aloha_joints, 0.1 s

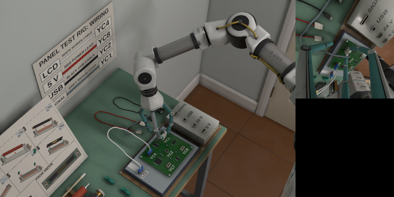R joints 98 33 -118 74 -64 79 40, 534 -140 56, -28 8 -96, -95 11 29, 51, tips 0 -51 199, 17 16 201, -16 14 201. Torso joints 385. Base. Camera 142 731 1437, 29 -56 -78, -89 -46 0
[1.705, 0.581, -2.059, 1.295, -1.117, 1.383, 0.702, 0.29, 0.000, -0.051, 0.199, 0.017, 0.016, 0.201, -0.016, 0.014, 0.201, 0.385, 0.000, 0.000, 0.000]

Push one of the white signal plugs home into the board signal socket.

[1.705, 0.556, -2.072, 1.284, -1.130, 1.391, 0.723, 0.21, 0.000, -0.052, 0.200, -0.016, 0.011, 0.190, 0.017, 0.011, 0.190, 0.385, 0.000, 0.000, 0.000]
